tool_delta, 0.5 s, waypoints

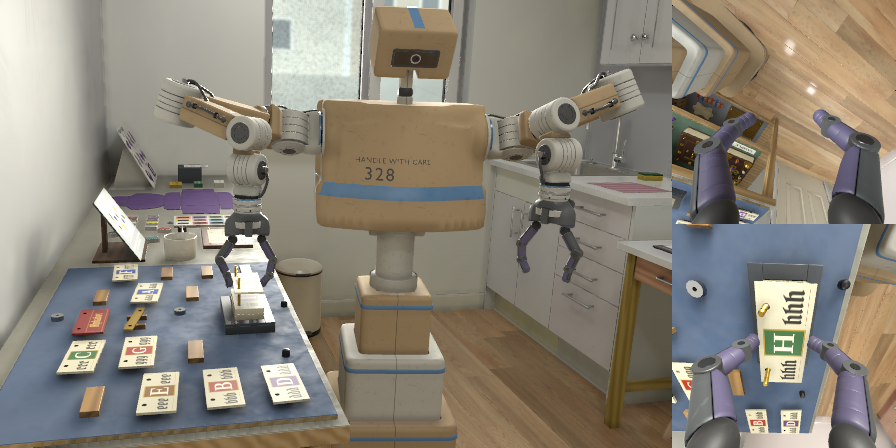R -173 423 1285, 0 100 -2, 98 0 22, 54, tips 0 -36 146, 0 34 147. L 439 367 1243, 0 100 0, 75 0 -66, 68, tips 0 43 146, 0 -42 147. Base. Camera 518, 1 22 97, 100 -3 0

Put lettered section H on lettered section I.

R500501529500500500499t500499500i500501500 L500500500500500500501t500500500i500499500 B500500500
